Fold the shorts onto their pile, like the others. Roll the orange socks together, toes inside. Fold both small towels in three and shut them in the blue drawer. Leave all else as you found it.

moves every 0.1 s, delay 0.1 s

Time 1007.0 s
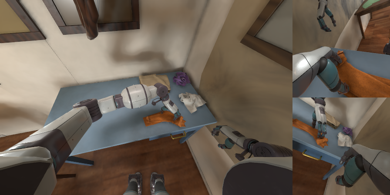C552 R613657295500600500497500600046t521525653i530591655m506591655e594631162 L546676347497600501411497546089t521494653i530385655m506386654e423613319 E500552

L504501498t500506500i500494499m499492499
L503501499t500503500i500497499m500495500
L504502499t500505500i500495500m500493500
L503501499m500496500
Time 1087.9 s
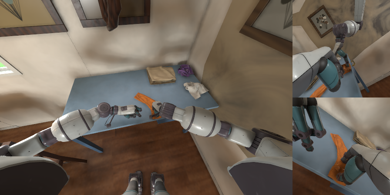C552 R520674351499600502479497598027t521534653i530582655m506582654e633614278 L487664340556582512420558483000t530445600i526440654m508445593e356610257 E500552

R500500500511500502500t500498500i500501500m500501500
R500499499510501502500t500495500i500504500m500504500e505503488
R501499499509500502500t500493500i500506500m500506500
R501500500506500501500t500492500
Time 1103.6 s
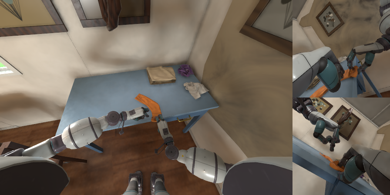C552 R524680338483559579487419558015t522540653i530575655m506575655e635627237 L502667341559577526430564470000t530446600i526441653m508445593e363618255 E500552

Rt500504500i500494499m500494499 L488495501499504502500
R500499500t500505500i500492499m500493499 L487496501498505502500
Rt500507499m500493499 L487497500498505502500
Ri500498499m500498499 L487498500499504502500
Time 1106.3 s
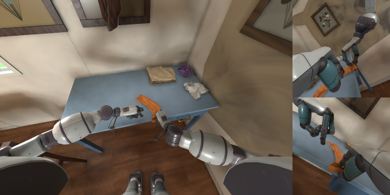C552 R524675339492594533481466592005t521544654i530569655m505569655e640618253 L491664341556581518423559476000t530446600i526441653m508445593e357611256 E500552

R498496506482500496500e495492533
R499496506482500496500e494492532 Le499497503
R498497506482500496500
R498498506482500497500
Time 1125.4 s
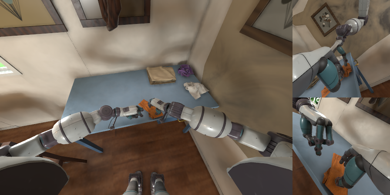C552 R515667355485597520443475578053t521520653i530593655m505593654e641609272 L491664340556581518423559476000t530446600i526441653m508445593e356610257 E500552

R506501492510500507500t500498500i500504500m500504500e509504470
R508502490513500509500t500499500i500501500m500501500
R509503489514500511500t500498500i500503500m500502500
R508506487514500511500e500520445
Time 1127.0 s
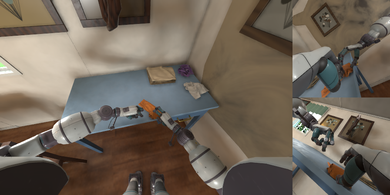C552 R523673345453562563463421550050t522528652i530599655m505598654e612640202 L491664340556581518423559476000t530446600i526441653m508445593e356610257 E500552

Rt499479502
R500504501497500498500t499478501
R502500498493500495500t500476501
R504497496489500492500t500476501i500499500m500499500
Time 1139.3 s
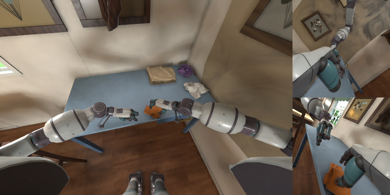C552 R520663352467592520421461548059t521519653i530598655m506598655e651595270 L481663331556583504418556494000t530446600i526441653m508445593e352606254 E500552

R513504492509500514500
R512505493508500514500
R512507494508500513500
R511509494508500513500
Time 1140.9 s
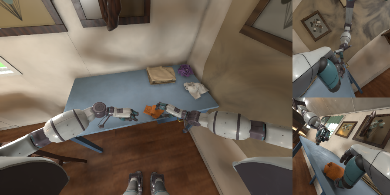C552 R529670351442574533435433537065t521516653i530600655m506601655e655587270 L481663331556583504417556494000t530446600i526441653m508445593e352606254 E500552

R497503502493500488500t500502500m500498500
R496504502492499487500t500502500i500498500m500499500
R495506503492499486500t500506500i500496500m500498500
R495505503492500486500t500502500i500497500m500497500
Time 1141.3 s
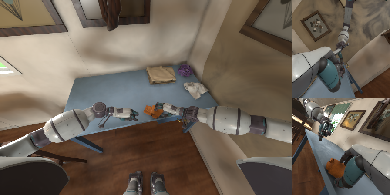C552 R528672352456586525425449543061t522517653i530599655m506599655e655584275 L481663331556583505417556494000t530446600i526441653m508445593e352606255 E500552

R496505502491500486500t500502500m500498500
R497504501492500486500t500506499i500496499m500497499
R497504502493500487500t501507499i500494499m500497499
R497504501494500490500t501510499i500493499m500496499
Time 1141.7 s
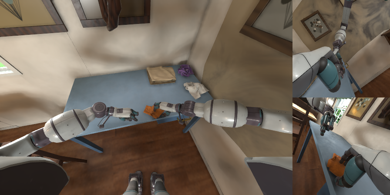C552 R528675352473595515417469547052t522523653i530595654m506596654e653579283 L481663331556583505418556494000t530446600i526441653m508445593e352606255 E500552

R497502503496500492500t500498501i500500501m500500501
R498502501498500496500t499499501i500498501m500497501
R498502500500500500500t499500501i500496501m500496501
R498501501501500503500t500504500i500494500m500495500
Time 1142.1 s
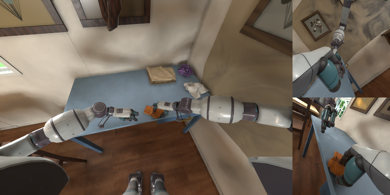C552 R527676353481598511415479549046t522526653i530591655m506593654e650578289 L481663331556583504418556494000t530446600i526441653m508445593e353606254 E500552

R498502501502500504500t500505500i500494500m500495500
R498502501503500504500t500505500i500495500m500495500
R499502501503500505500t500504500i500494500m500495500
R499501501503500506500t500504500m500495500
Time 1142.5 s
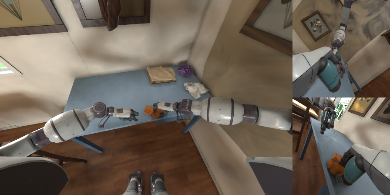C552 R526676353477596513416474548036t522530653i530586655m506588655e650579287 L481663331556583504418556494000t530446600i526441653m508445593e352606254 E500552

R499501501504500506500t500505500i500494500m500495500
R499502500504500507500i500495499m500495500
R499502500505500508500t500505500i500494499m500495500
R500502500506500510500t500505500m500495500
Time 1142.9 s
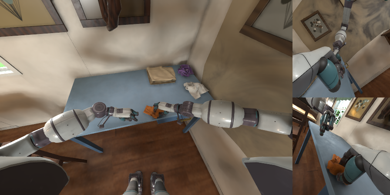C552 R525675354468593518419463546025t521535654i530580655m506582655e651582283 L481663331556583504418556494000t530446600i526441653m508445593e352606255 E500552

R500502500507500511500t500505500i500494500m500494500
R501503500507500513500t500505500m500494500
R500503500508500514500t500503499i500498499m500498499
R501503500508500514500t501509498i500494498m500497499
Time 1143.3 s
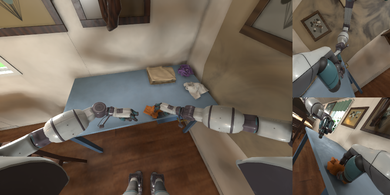C552 R525675354454585526426447542016t521540654i530576655m506576655e652587277 L481663331556583505418556494000t530446600i526441653m508445593e352606255 E500552

R500503500508500514500t501513496i499491497m500496498
R501503500509500514500m500495499
R501503500508501514500
R501502499505501509500
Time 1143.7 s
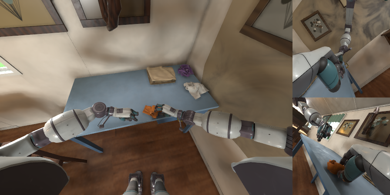C552 R524675354439572534437431535010t521544652i529574654m505575655e651594273 L481663331556583504418556494000t530446600i526441653m508445593e352606254 E500552

R500500500
R500499501501500501500
hold
hold
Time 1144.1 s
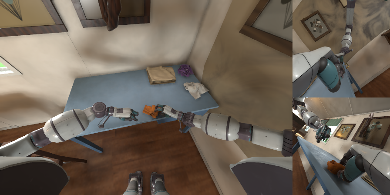C552 R524675355436567536442426534010t521544652i529574654m505574655e650597271 L481663331556583505417556494000t530446600i526441653m508445593e352606255 E500552

Ri500492498
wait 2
R497497501498500495500t501510497
R494494503495500490500
R493492504493500487500
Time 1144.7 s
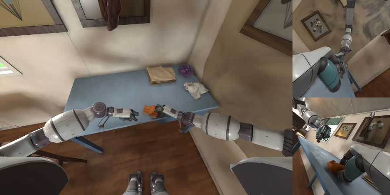C552 R524675355438570535439429535009t521544652i529574655m505574655e650596271 L481663331556583504417556494000t530446600i526441653m508445593e352606254 E500552

R494494502492499487500
R495494502492499487500
R495494503492499487500
R495495503492499487500m501496498
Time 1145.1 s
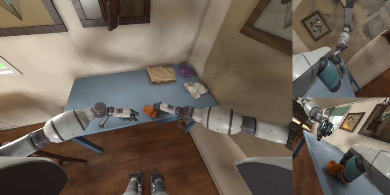C552 R522673355452583527427445541009t521544652i529573655m505574655e651590276 L481663331556583505418556494000t530446600i526441653m508445593e352606255 E500552

R494494503493499487500
R493495504493499486500
R492495504492499486500
R492495505492499486500
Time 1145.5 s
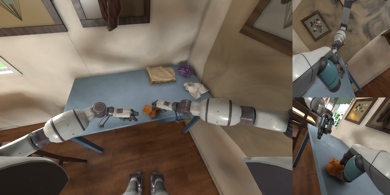C552 R520672356468593518418463545009t521544652i529573654m506574654e649582286 L481663331556583505417556494000t530446600i526441653m508445593e352606255 E500552

R492496504493498487500
R491496504493498487500e483481532
R492496504493498486500
R491496504492499486500
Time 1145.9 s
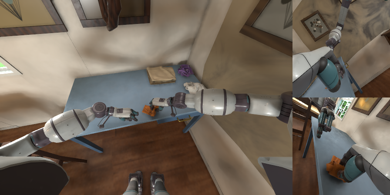C552 R518670358485599508413483546009t521544652i529573654m506574654e644574299 L481663331556583505417556494000t530446600i526441653m508445593e352606255 E500552

R491497504492499486500
R490497505493499486500
R491498505493498486500
R491498505493498486500
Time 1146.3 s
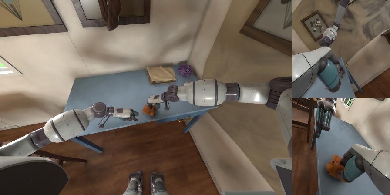C552 R515670359504600498411504545009t521544652i529573654m506573654e635568311 L481663331556583505417556494000t530446600i526441653m508445593e352606255 E500552

R491499505493499487500
R490499505494499487500
R490500505494499486500e466488528
R490499505493499486500
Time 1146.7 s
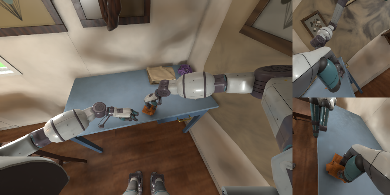C552 R512669360522597489413524542008t521544652i529573654m506573654e624564322 L481663331556583504417556494000t530446600i526441653m508445593e352606255 E500552

R490499505493499486500
R490500505493499486500
R490501505494499486500
R490502505494499486500
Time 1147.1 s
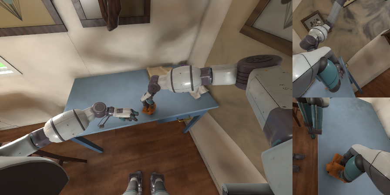C552 R509669362540589481419545538008t521544652i529572654m506573654e609560332 L481663331556583505417556494000t530446600i526441653m508445593e352606255 E500552

R490502505494499485500
R490502505493499485500
R489502505493499485500e453498516
R490503505493499485500e453499514
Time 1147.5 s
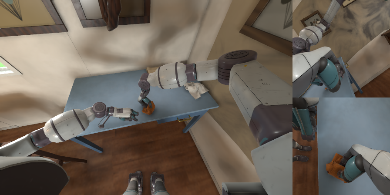C552 R507669364557578474429563532008t521544652i529572654m506573654e593559339 L481663331556583505417556494000t530446600i526441653m508445593e352606255 E500552

R490504505494499485500
R490505504494500485500
R490505504494500486500
R494502503496499490500
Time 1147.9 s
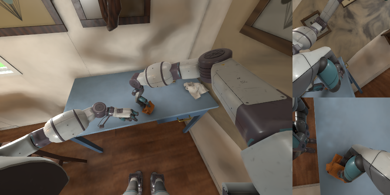C552 R503670365572561467444579525008t521545652i529572654m506573654e574560344 L481663331556583504417556494000t530446600i526441653m508445593e352606255 E500552

hold
hold
hold
hold
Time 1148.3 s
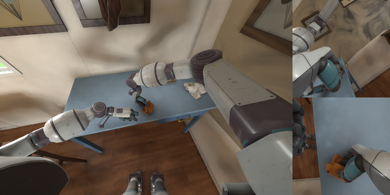C552 R503670366576556467449583522008t521545652i529572654m506573654e567562345 L481663331556583505418556494000t530446600i526441653m508445593e352606255 E500552

hold
hold
R497500501502500504500t501509498
R496500501504501508500t501505499i500497499m500499500
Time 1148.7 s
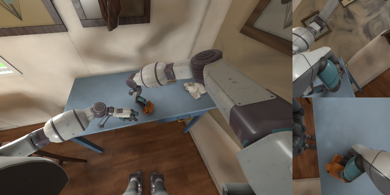C552 R503671365576556467449583523008t521545652i529572654m506573654e567562345 L481663331556583504418556494000t530446600i526441653m508445593e353606254 E500552

R497499501505501511500t500499500i500502500m499502500
R498499501505500512500t500496500i500503500
R498499501506500513500t500493500i500506500m500505500e529495495
R497498501506500514500t500496500i501503500m500502500
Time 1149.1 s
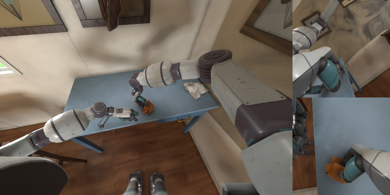C552 R500671366566569471437572528013t521541653i529575654m505575654e574561344 L481663331556583505418556494000t530446600i526441653m508445593e352606255 E500552

R497498501507500515500t500494500i500505500m500504500
R497499501507500516500t500497500i500502500
R498499501507500516500t500495500i500505500m500505500
R498498501507500516500t500499500i500502500m500502500
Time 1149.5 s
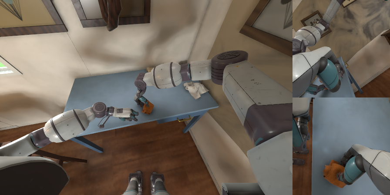C552 R498671367551584478424555534024t521536653i530580654m506579654e587561341 L481663331556583504418556494000t530446600i526441653m508445593e352606255 E500552

R499499501507500516500t500496500i500505500m500505500e534505487
R498500501507501517500t500498500i500502500m500502500
R498499501507500517500t500495500i500505500m500505500
R498499501507500516500t500498500i500501500m500502500
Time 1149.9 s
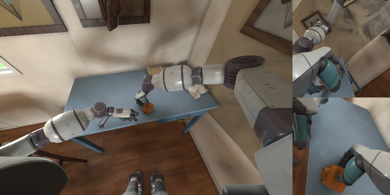C552 R496670368530594487414533539031t521532653i530584654m506584654e600563336 L481663331556583504418556494000t530446600i526441653m508445593e352606254 E500552

R499499500506500515500t500495500i500504500m500505500
R499500500506500515500t501498500i500502500m500502500
R500500500506500514500t501495500i500505500m500505500
R500501500506500513500t500498500i500502500m500502500
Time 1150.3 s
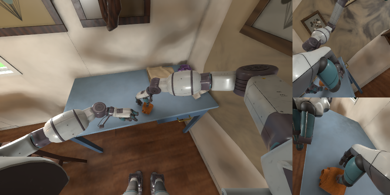C552 R495670368510599496409511540040t521528653i530588654m506588654e612568329 L481663331556583505418556494000t530446600i526441653m508445593e352606254 E500552

R500500501505500512500t500495500i500505500m500504500e518510484
R500500500505500511500t500498500i500502500m500502500
R499498500505500511500t500494500i500505500m500505500
R500499499504500510500t500497500i500501500m500502500
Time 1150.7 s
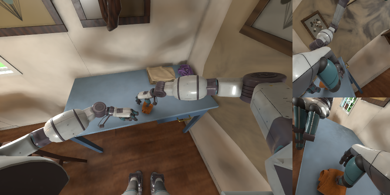C552 R494669369495600503409494540048t521524653i530592654m505592654e619572323 L481663332556583505418556494000t530446600i526441653m508445593e352606255 E500552

R500498500503500508500t500493501i500504500m500504500
R500497501502501505500t500496501i500501500m500501500
R500494501501502503500t500493500i500505500m500505500
R499489501501503501500t501497500i500502500m500502500
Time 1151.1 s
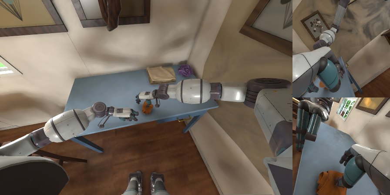C552 R494668370485599507410484540057t521518653i530595654m505596654e623576318 L481663332556583505417556494000t530446600i526441653m508445593e352606255 E500552

R500483502501504501500t501494500i500505500m500505500
R501480502500506500500t501500500i500502500m500502500
R504479505500508500500t500499500i500504500m500504500
R505477508500509499500e506499496
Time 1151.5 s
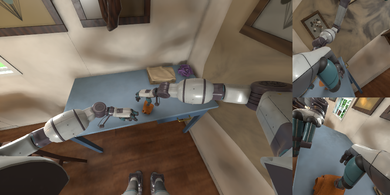C552 R494661370485599508413483547066t522514653i530600654m505600654e626577316 L481663332556583505418556494000t530446600i526441653m508445593e352606255 E500552

R509477514499511499500i500503500
R512475518499512498500
R516478521499514498500t500499500m500501500
R517479522499514498500
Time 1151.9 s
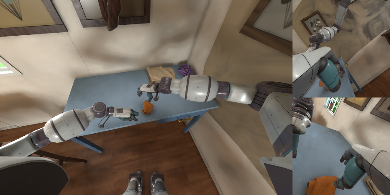C552 R498652376488599509421485560069t522513653i530603654m505602654e629576314 L481663331556583504418556494000t530446600i526441653m508445593e352606255 E500552

R518484522499515498500
R519486523499515498500
R521489525498516498500
R523490527498516498500e501495501
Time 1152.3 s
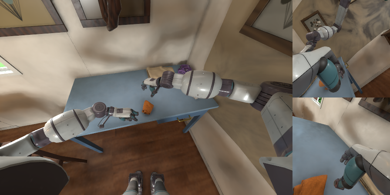C552 R506645385492599509435488575070t522513653i530603654m505603654e630576313 L481663331556583504418556494000t530446600i526441653m508445593e352606255 E500552

R525492529498517498500e501495502
R526493529499517498500e500496502
R517497518499511499500
R507498507
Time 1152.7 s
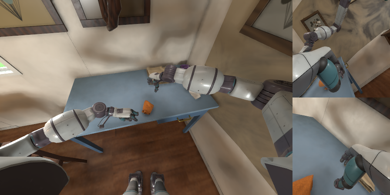C552 R516642396496600508454491588070t522513653i530603654m505603654e631574313 L481663331556583504418556494000t530446600i526441653m508445593e352606254 E500552

hold
hold
hold
hold
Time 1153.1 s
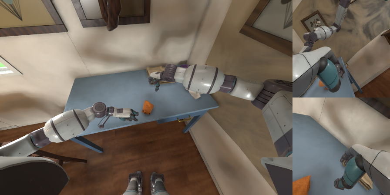C552 R516642397496600508455491589070t522513653i530603654m505603654e631574313 L481663331556583505418556494000t530446600i526441653m508445593e352606255 E500552

R499501500
R498500499
R496500499501500501500e499506499
R494499498e498510497
R493499497501500501500e497513496
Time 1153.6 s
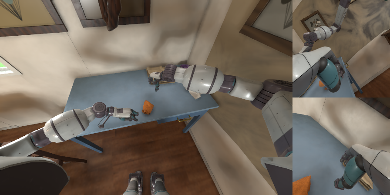C552 R515642397495600508455491589070t522513653i530603654m505603654e630575313 L481663331556583504418556494000t530446600i526441653m508445593e352606254 E500552

R491496498502500502500e497513496
R490498497502500502500e497516495
R490499496502500503500e497519494
R490496497503500503500e497520493
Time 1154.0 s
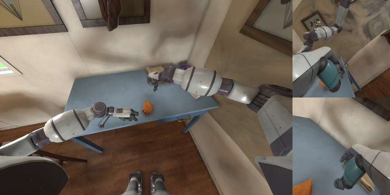C552 R512641396493599510455488589070t522513653i530603654m505603654e629580312 L481663331556583504417556494000t530446600i526441653m508445593e352606255 E500552

R491496497503500503500e496522491
R491496496503501503500e495524490
R492495497503502503500e495525488
R493496497503503504500e495528487
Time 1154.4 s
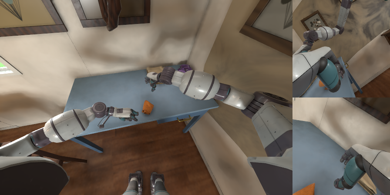C552 R508639395489598514456483588070t522513653i530603654m505603654e628589308 L481663332556583505418556494000t530446600i526441653m508445593e352606255 E500552

R496495498504503504500e495529484
R499494498504503504500e495530482
R502493498504504504500e494530480
R505495498504505504500e494531478
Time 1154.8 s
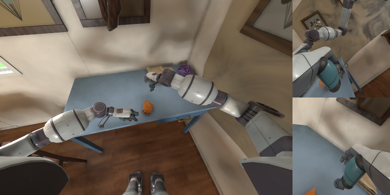C552 R506637394484597519460476589070t522513653i530603654m505603654e625600302 L481663331556583505418556494000t530446600i526441653m508445593e352606254 E500552

R509496499504507503500e494531476
R513496500504507503500e493530475
R517497499504508503500e493530473
R522499499504509502500e494530470
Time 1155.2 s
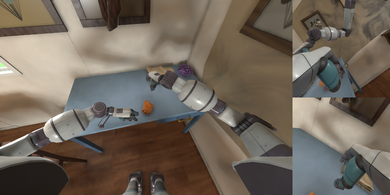C552 R509634394481595525469470590070t522513653i530603654m505603654e623612293 L481663332556583505418556494000t530446600i526441653m508445593e352606255 E500552

R526500499503510502500e493529469
R529500499503510501500e493527468
R534502498503511501500e493526466
R537504496502512500500e494525465
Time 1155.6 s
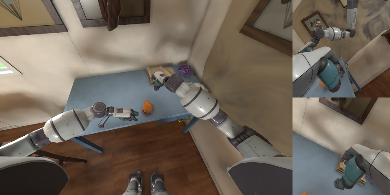C552 R520634394481593531482466592070t522513653i530603654m505603654e621623281 L481663331556583505418556494000t530446600i526441653m508445593e352606255 E500552

R540505495502512500500e494523464
R543506493502512499500e493521464
R545507491501512499500e494519463
R546508490501513498500e494517464
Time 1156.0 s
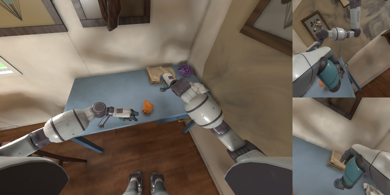C552 R536635392486592536497463593070t522513653i530603654m505603654e619632267 L481663331556583504418556494000t530446600i526441653m508445593e352606254 E500552

R546509488500513497500e494515465
R546510486500512497500e494513466
R546509485500512497500e494512466
R545510484500512496500e495510468
